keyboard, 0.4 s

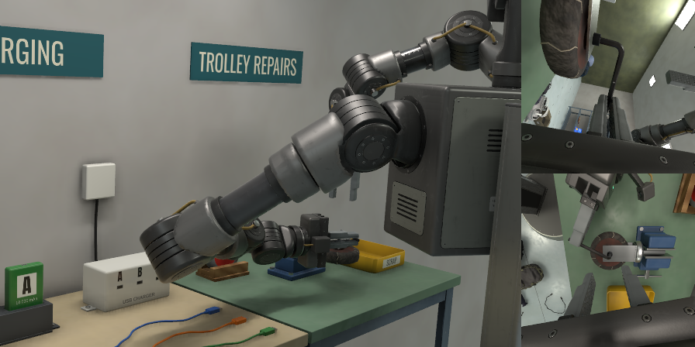R 206 280 1625, 0 100 0, -88 0 48, 40. L 224 368 1556, 93 0 38, 0 -100 0, 6. Base. Camera 1352, 1 15 99, 100 -6 0

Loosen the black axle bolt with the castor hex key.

L> a1 r1 x6
